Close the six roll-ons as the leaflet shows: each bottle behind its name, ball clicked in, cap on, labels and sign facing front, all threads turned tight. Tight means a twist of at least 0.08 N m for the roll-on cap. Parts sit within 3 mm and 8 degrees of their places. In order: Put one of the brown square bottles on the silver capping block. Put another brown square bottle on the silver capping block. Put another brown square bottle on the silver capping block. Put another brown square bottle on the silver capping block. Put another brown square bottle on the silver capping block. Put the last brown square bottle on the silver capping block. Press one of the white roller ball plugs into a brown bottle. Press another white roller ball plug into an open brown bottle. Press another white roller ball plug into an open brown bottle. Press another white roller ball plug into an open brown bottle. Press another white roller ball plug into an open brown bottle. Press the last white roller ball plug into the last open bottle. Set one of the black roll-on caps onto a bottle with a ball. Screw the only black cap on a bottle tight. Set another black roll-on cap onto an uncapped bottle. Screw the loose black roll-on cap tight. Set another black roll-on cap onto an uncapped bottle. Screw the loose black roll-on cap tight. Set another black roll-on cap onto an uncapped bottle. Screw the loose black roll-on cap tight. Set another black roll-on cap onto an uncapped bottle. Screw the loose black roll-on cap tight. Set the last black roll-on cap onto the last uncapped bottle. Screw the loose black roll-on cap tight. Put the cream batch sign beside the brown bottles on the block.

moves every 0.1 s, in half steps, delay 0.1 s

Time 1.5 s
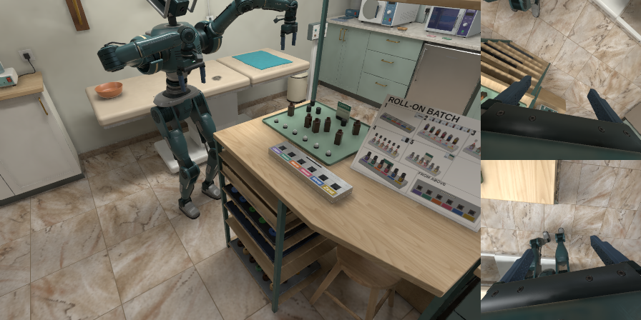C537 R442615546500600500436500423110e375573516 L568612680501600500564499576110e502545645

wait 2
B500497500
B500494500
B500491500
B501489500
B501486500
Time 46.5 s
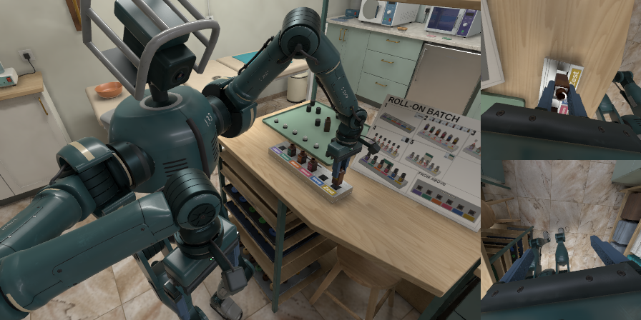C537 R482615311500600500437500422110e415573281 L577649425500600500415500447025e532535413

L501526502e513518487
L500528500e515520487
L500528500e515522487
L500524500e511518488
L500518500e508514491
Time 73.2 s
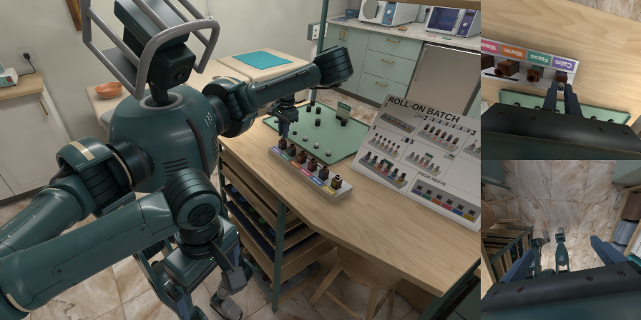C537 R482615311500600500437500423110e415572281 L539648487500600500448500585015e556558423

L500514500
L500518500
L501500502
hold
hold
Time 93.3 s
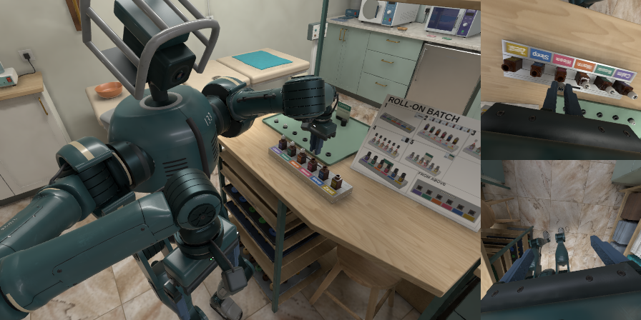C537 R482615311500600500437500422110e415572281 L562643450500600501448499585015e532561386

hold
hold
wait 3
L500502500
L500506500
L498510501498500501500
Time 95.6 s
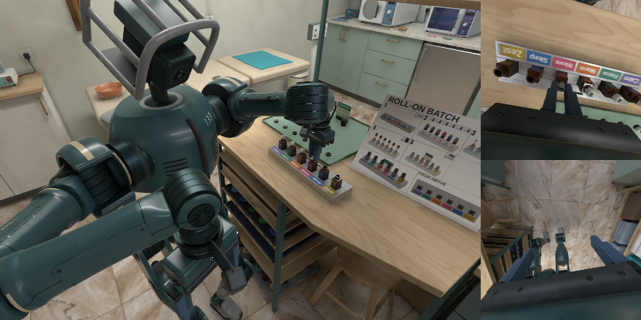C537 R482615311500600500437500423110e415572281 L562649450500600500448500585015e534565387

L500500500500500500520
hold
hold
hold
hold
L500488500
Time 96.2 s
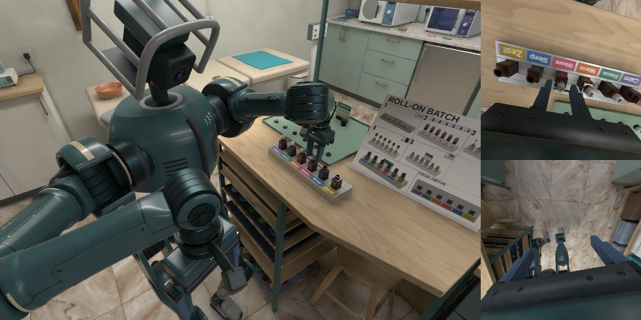C537 R482615311500600500437500422110e415572281 L562649450500600500448500585035e534565387

L500474500
L498462513500514500500
L494458532500534500500
L491466566500554500500e534460552
L486480597500566500500e558454584
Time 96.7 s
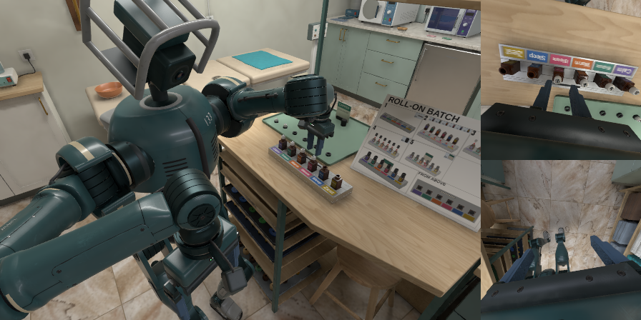C537 R482615311500600500437500422110e415572281 L561642453500600500458500591035e533560388

L485492619500572500500
L482498628500578500500
L482500628500578500500
L484502628500576500500e542474636
L483504630500576500500e528478640
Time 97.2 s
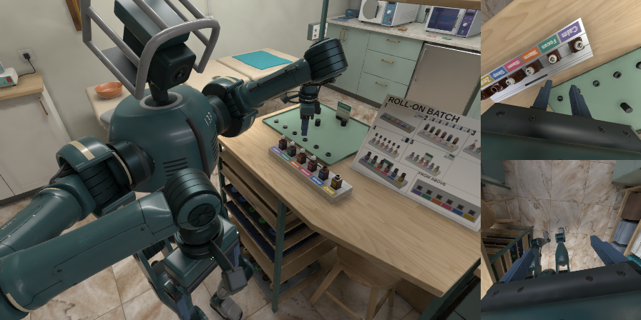C537 R482615311500600500437500422110e415572281 L557639483500600499522501598035e550550417

L483506630502576499500e516486636
L485512630502576499500e505496635
L484520628502576499500
L485532623501576497500
L486544616501576497500
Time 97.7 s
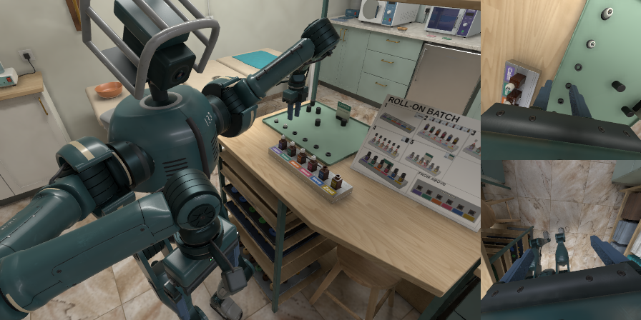C537 R482615311500600500437500422110e415572281 L552642518499600499580501561035e553547454

L489556592501576497500
L494562565502576499500
L499554536502564499500
L501538515501550497500
L501520504501528497500
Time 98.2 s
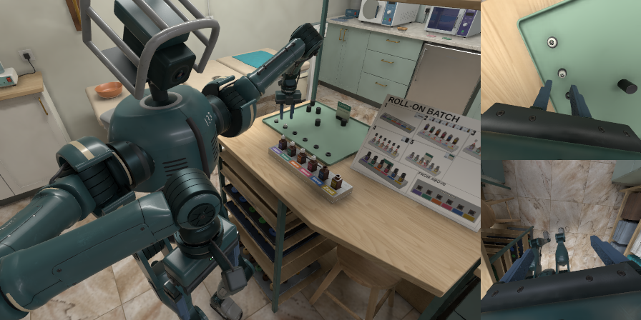C537 R482615311500600500437500422110e415572281 L549656539499600499600501498035e549556480

L503506501502512499500
hold
hold
hold
L501506504
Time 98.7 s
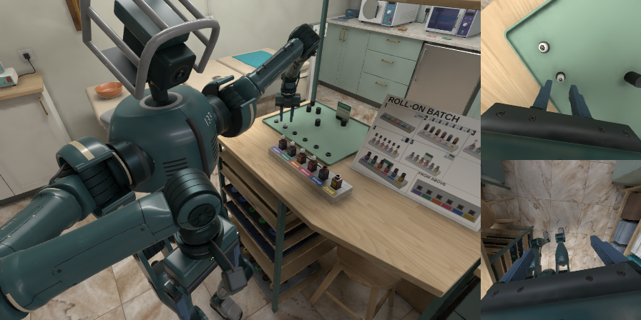C537 R482615311500600500437500423110e415572281 L549658540500600500599500485035e548556481

L501514508
L501526508
L499530504
L501524502
L500516500
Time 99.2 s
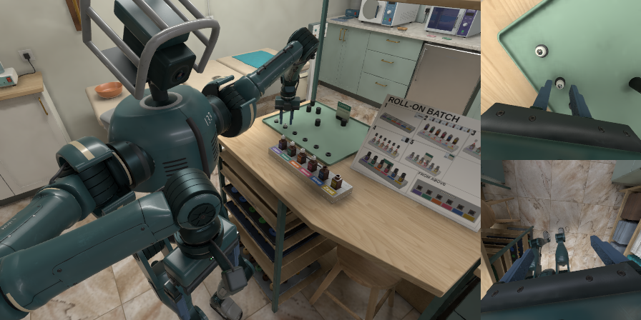C537 R482615311500600500437500422110e415572281 L549663541500600500599500485035e548559484

L499510498
L500506500
L500504500
hold
hold
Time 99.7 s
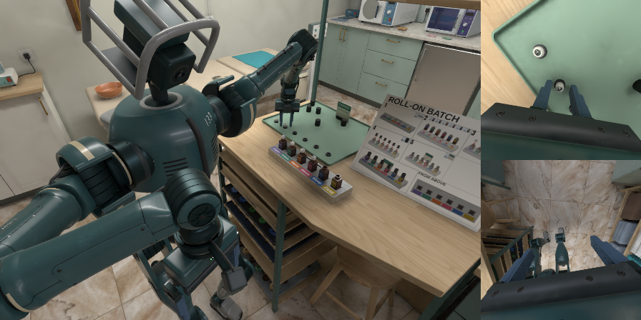C537 R482615311500600500437500422110e415572281 L549666541500600500599500485035e548561485

hold
hold
L500500500500500500466
hold
hold
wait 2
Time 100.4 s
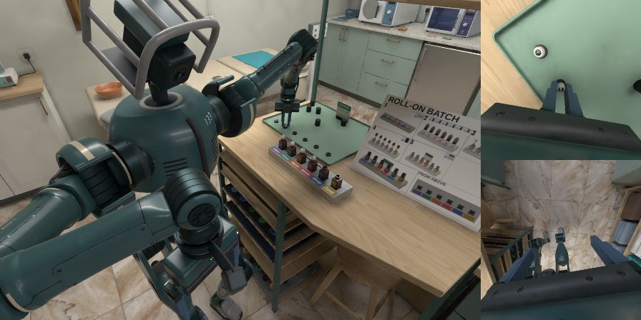C537 R482615311500600500437500422110e415572281 L549666541500600500599500485015e548561485

hold
L502492499
L502478499497500499500
L504454492497488499500
L504426482500470500500
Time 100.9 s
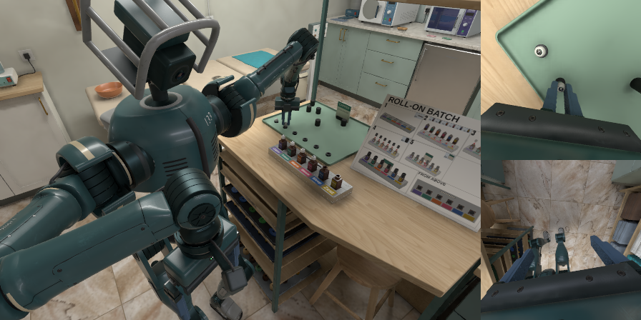C537 R482615311500600500437500422110e415572281 L550662541500600499599499486015e548560484

L506416456501454502500
L514420422500442500500
L520436396498436501500
L522454385499434503500
L522468377499432503500
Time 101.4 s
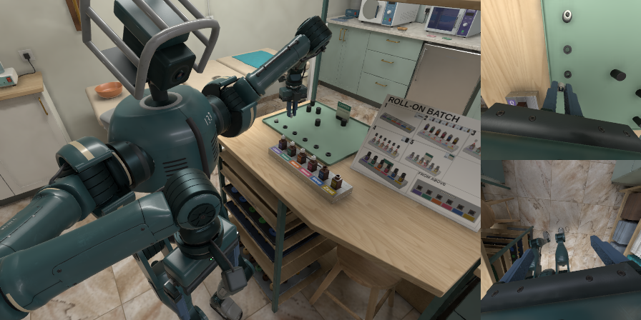C537 R482615311500600500437500423110e415572281 L553643523501600500594499534014e551548464

L523478374499434503500e499488372
L522486372498434501500
L522492372498434501500
L524496372498434501500
L524498372498434501500
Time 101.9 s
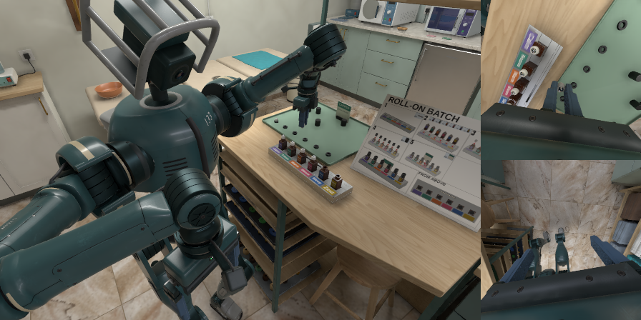C537 R482615311500600500437500423110e415572281 L559639489501600500558500582015e551546428

L525498373499434503500
L524498372499432503500e439534381
L525500373500432500500e429532395
L524502376500432500500
L522506391498434501500
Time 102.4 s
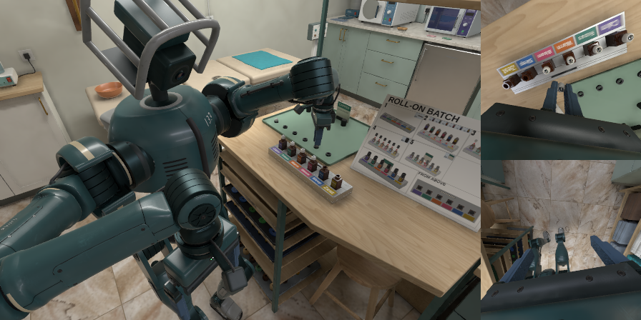C537 R482615311500600500437500422110e415572281 L565638458500600500506500600015e537555395

L519514411498434501500
L513520439497440499500
L507520466499450498500
L504516486500468500500e499510496
L503512495500486500500
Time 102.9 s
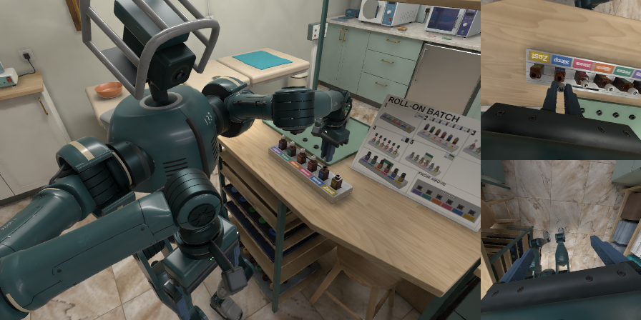C537 R482615311500600500437500422110e415572281 L569643438500600500450500587015e526565381

L502506499
hold
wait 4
L500502500
L499508498
L497512499
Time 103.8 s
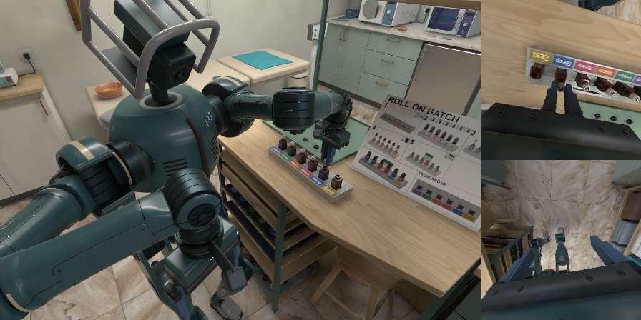C537 R482615311500600500437500423110e415572281 L569644437501600500448501585014e526565381

L497512499501500502500
L500510500
L500510500e504494505
L500512500e504490507
L500512500e504490507
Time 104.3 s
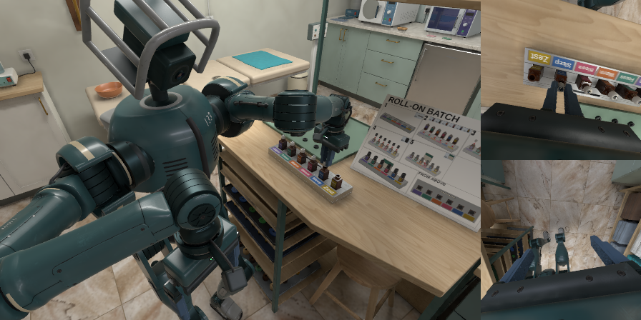C537 R482615311500600500437500423110e415572281 L569647437500600500448500585014e527566381

L500512500e504490505
L500512500
L500510500
L500514500
L500518500
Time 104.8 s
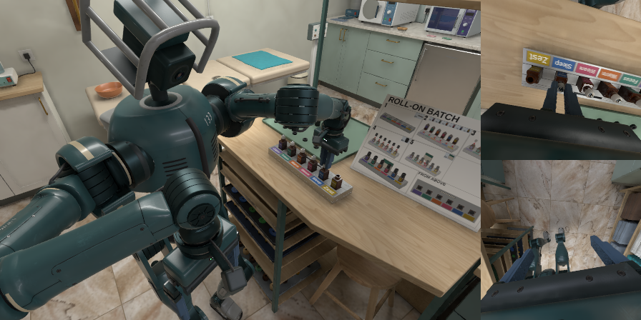C537 R482615311500600500437500422110e415572281 L569649437500600500447500585015e528564382

L502502499500500500500
L500500500
hold
hold
hold
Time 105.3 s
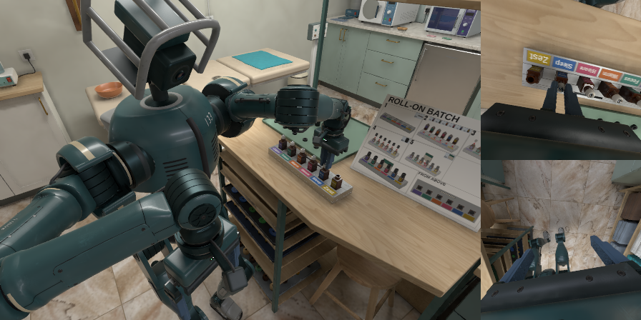C537 R482615311500600500437500422110e415572281 L569649437500600500447500585015e527564382

hold
L500500500500500500520
hold
hold
hold
L500498500
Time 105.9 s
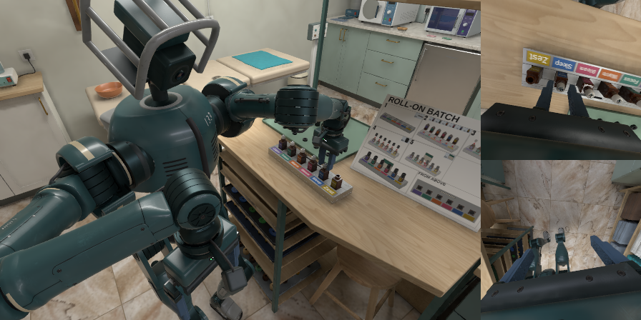C537 R482615311500600500437500422110e415572281 L569649437500600500447500585034e527564382

L500488500501500502500
L498474501
L496462514500496500500
L492456532500490500500
L484466566498486501500
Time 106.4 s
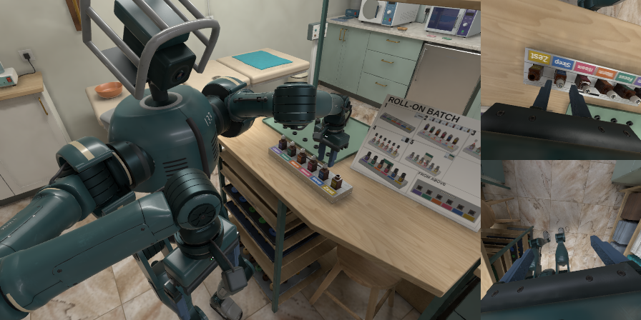C537 R482615311500600500437500422110e415572281 L569645438500600500447500585035e526562383

L478482596498482501500e559474556
L472494617500480500500e572476571
L469498622503480501500e574482583
L468500625501480502500
L471500626500482500500
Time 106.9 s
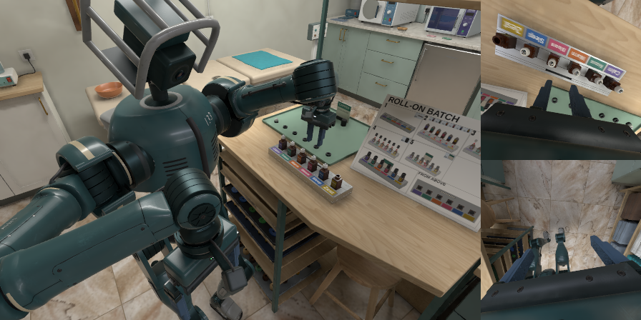C537 R482615311500600500437500422110e415572281 L562639463500600500434500575035e541556398

L471502626502482499500
L471502626502480499500e553500615
L471500626503480501500e543502621
L470500624501480502500
L471502626502480499500
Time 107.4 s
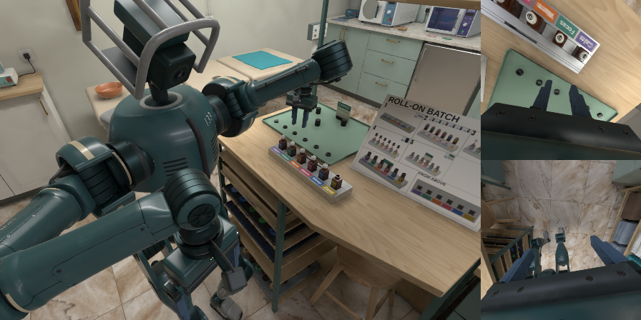C537 R482615311500600500437500423110e415572281 L554639497499600499421500562035e557555429

L471506626502480499500
L473510625502482499500
L471514626502480499500
L472524623502480499500
L473536621502480499500
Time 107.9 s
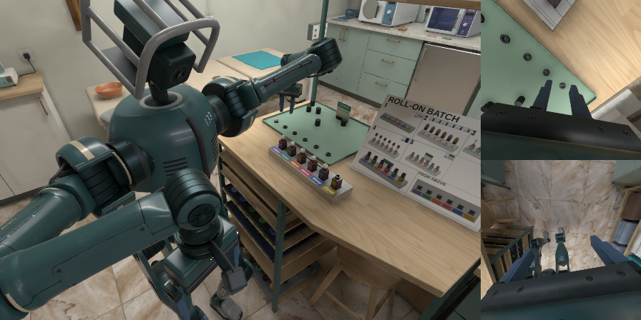C537 R482615311500600500437500422110e415572281 L546641531499600499412500547035e560562461

L478554604502482499500
L482570584502484499500
L490576552502488499500
L498570524
L504552505502498499500
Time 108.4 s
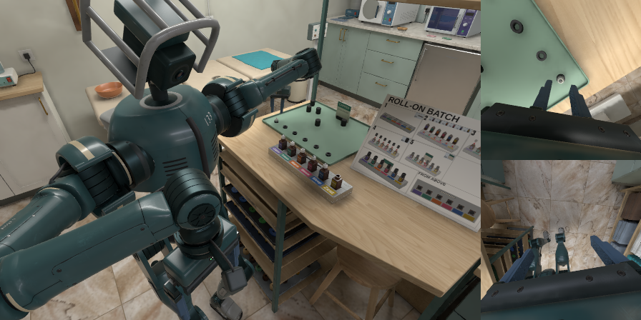C537 R482615312500600500437500422110e415572281 L539656555499600499405499532035e553575487

L504534499
L502518499
L502510499
hold
L500502500
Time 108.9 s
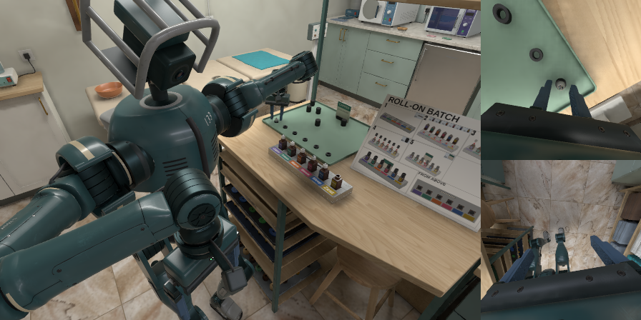C537 R482615311500600500437500423110e415572281 L540665556499600500405499531035e552578489

hold
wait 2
L502500499500500500465
hold
L500500500
hold
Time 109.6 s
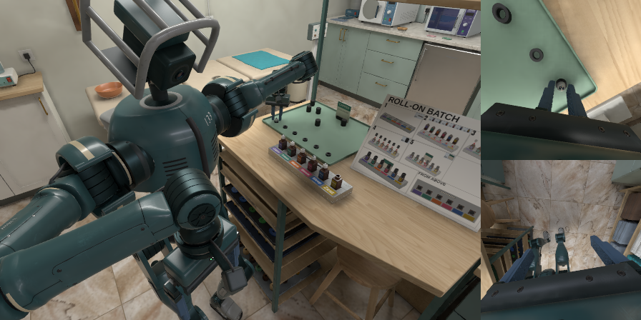C537 R482615311500600500437500422110e415572281 L540665556499600500405499532020e552578489

hold
hold
L500494500
L500480500499500498500
L501464497501516497500
L504448492499548498500
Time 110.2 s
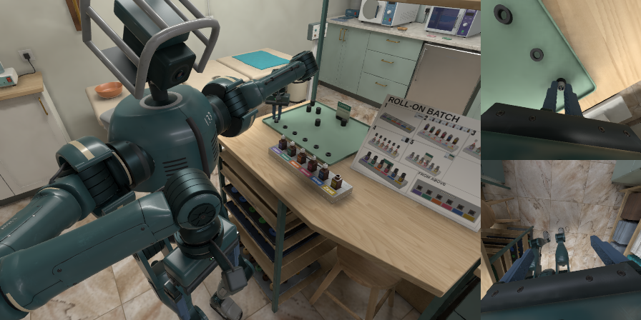C537 R482615311500600500437500422110e415572281 L540663556500600500405500532014e552578489

L506438481500580500500
L511436463500602500500e511450458
L515442444499612498500e509438446
L519450430498616501500
L522458421498616501500
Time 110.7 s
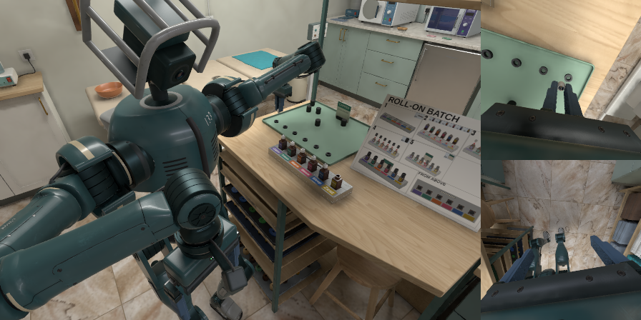C537 R482615311500600500437500422110e415572281 L542648548501600500450500587014e555567479

L524468416500616500500
L525476411499618498500
L523484412498616501500
L524488409498618501500e476438434
L524490409500618500500e467438439
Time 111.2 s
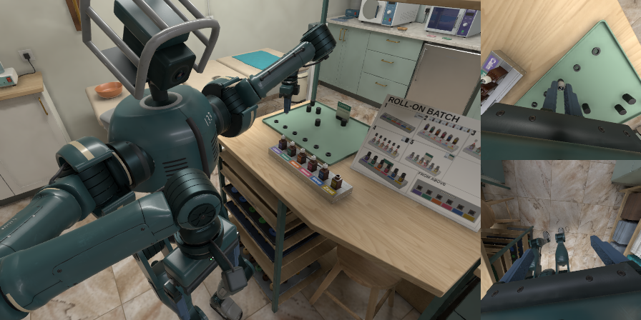C537 R482615311500600500437500423110e415572281 L548640526501600500552499585014e554551460

L524492409499618498500e462442443
L524494409498616501500e460448450
L526496409498616501500
L525498411499616498500
L525500411499616498500
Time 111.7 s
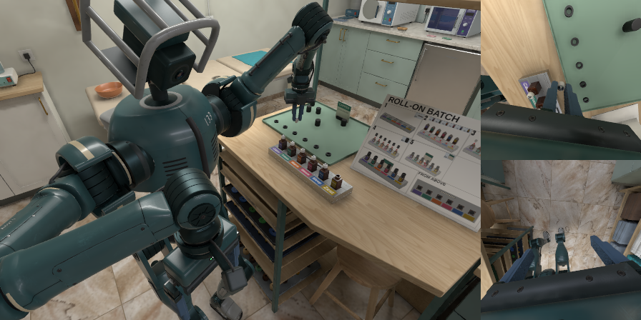C537 R482615311500600500437500423110e415572281 L554638504500600500600500505014e544536445

L524500409498616501500
L524500409498616501500
L525500411497614499500
L525498411499616498500
L524498409499618498500e464478499
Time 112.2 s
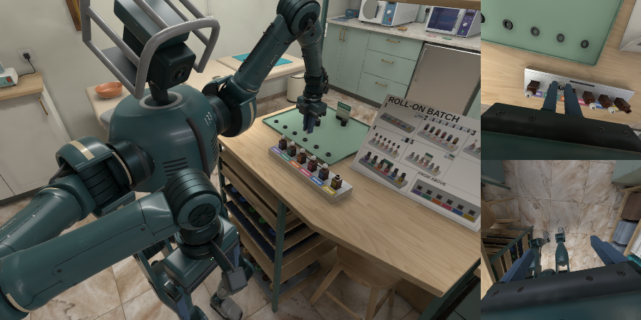C537 R482615311500600500437500422110e415572281 L562638478500600500543500410014e533527438

L525500411497616499500e470484506
L527500411497616499500e481490506
L527498411498616501500e489494498
L526498409498616501500e495500474
L525500411497614499500e500508449
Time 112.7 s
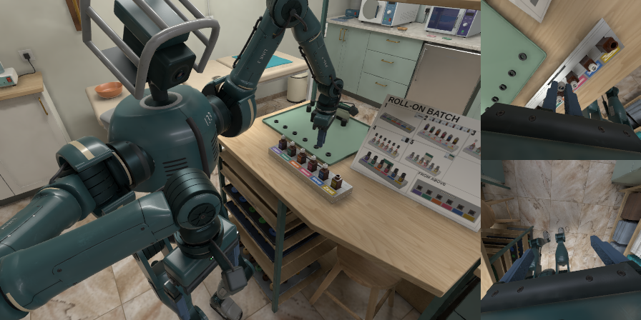C537 R482615311500600500437500423110e415572281 L569638454500600500440500420014e527524437

L524500414497614499500e500514432
L522502421498614501500e499520429
L521508430498616501500e500524430
L517512444497614499500e502522444
L513516458497618499500e509512478
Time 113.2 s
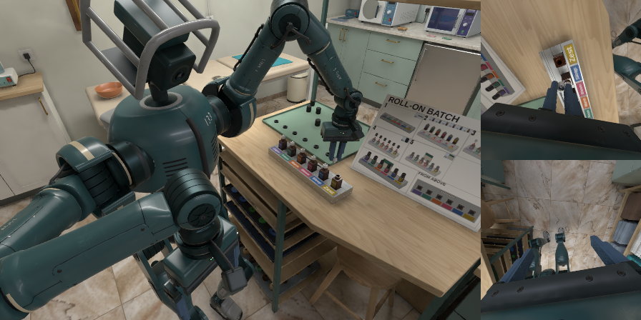C537 R482615311500600500437500423110e415572281 L575639432500600500401500513014e527528420

L508516474500606500500e511508496
L504516486500588500500e508510493
L502512493497558499500e504510488
L501510496498528501500e506508492
L500506500500508500500
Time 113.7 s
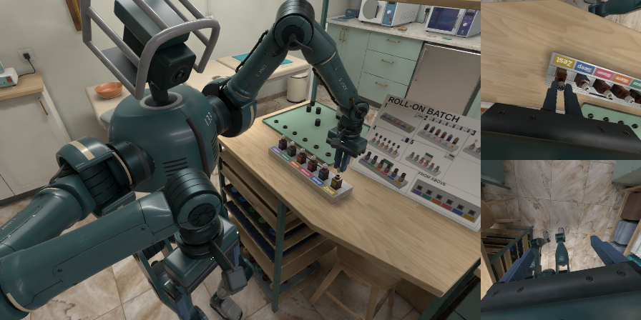C537 R482615311500600500437500423110e415572281 L577643425500600500445500583014e529531415

hold
L500500500
hold
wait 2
L500502500
L500506500
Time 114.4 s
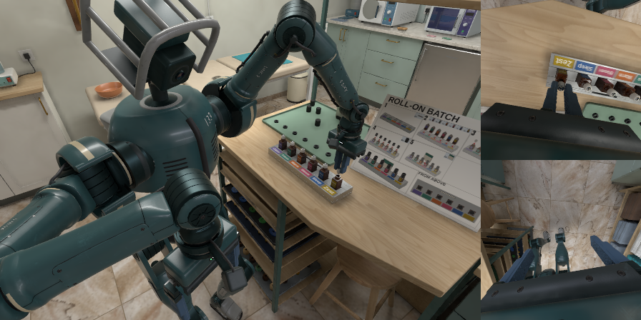C537 R482615311500600500437500422110e415572281 L577644425500600500448500585014e529532415

L500510500
L500512500e507510489
L500512500
L500512500
L500512500
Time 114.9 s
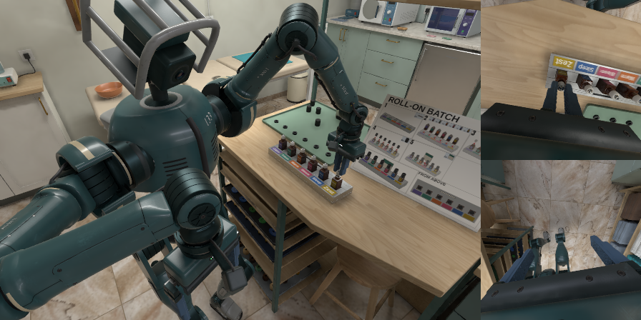C537 R482615311500600500437500422110e415572281 L577646425500600500448500585014e531533413

L501512502e506510492
L500510500e504510488
L500510500
L500514500
L500520500501500502500
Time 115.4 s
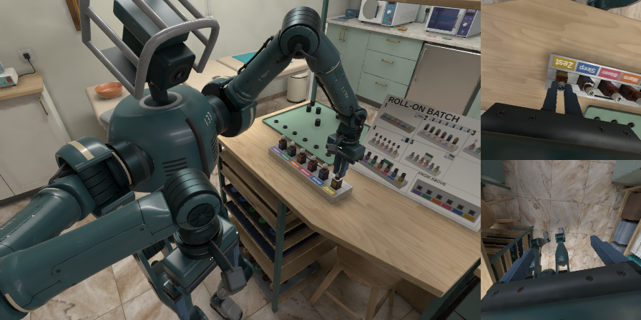C537 R482615311500600500437500422110e415572281 L577648425501600500448500585014e532535412

L500524500e511516490
L500500500500500500500e497498499
Le497494505
hold
hold
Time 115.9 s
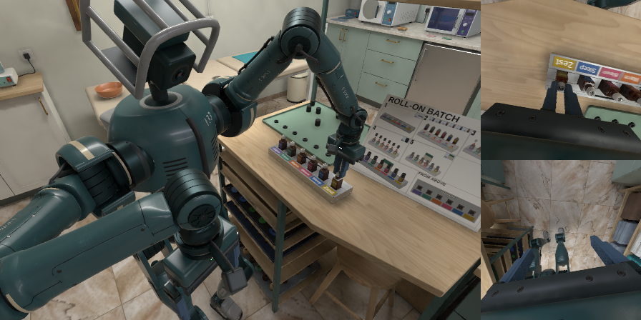C537 R482615311500600500437500423110e415572281 L577649425501600500448500585015e532535412

hold
hold
hold
L500498500501500502523
hold
hold
